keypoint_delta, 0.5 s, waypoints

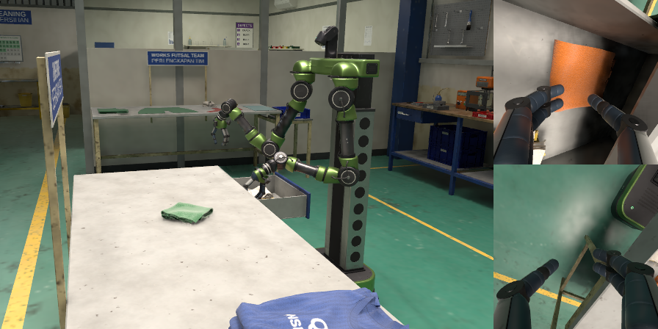R -154 538 2787, 0 100 0, 77 0 -63, 50, tips 0 -34 145, 12 33 146, -12 33 147. L 31 711 2260, -39 91 -12, -82 -41 -39, 35, tips 0 27 146, 12 -25 147, -12 -25 146. Base. Camera 1441, 0 23 97, 100 -1 0

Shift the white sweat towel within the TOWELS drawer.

R500500500504500497497500503t500500500i500501500m500501500 L508472499576542537568495579t500499500i500500500m500500500 B500500500
